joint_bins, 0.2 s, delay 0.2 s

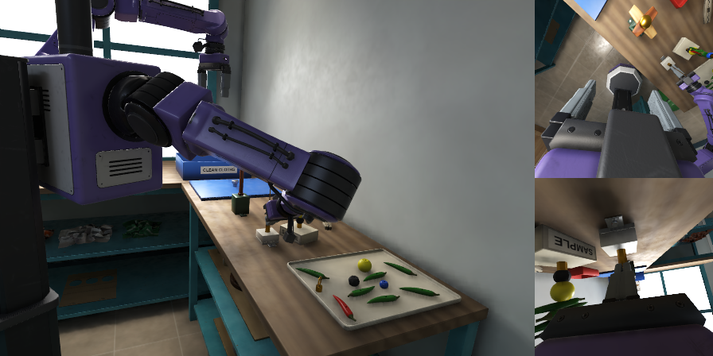R joints 36 70 117 110 -70 -31 -39, 500 -186 73, 41 69 -60, -86 51 0, 2. L joints 153 3 31 72 17 -103 61, 523 92 444, 0 0 -100, 0 -100 0, 94. Torso joints 766. Base. Camera -279 -709 426, 80 56 -23, 58 -81 6

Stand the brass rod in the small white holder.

128 127 127 127 129 128 126 0 128 128 128 128 128 128 128 255 128 128 128 128
